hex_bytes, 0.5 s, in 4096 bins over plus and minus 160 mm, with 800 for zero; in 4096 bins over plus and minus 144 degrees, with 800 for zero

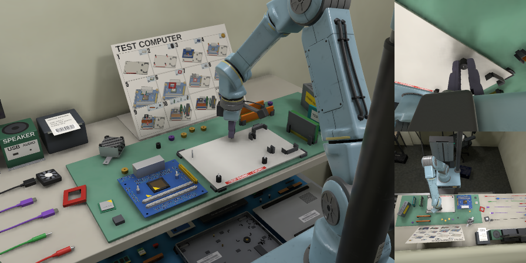R 89 585 995, 0 100 0, 23 0 97, 12. Base. Camera 625, -1 50 86, 100 2 0

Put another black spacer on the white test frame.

800801859800800800F60800800800
